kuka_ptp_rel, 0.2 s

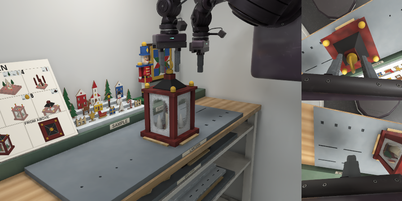R joints 128 45 -125 113 -74 21 138, 449 -217 240, 0 0 -100, -27 96 0, 0. L joints 124 11 -112 99 -71 30 145, 447 3 270, 0 1 -100, 52 85 0, 44. Torso joints 720. Base. Camera -82 719 391, 64 -73 -26, -76 -65 -3

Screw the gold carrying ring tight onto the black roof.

L: PTP_REL {A1 -1.75, A2 0.39, A3 2.05, A4 -0.37, A5 -2.52, A6 -1.69, A7 16.47}
L: GRIP(4.4)
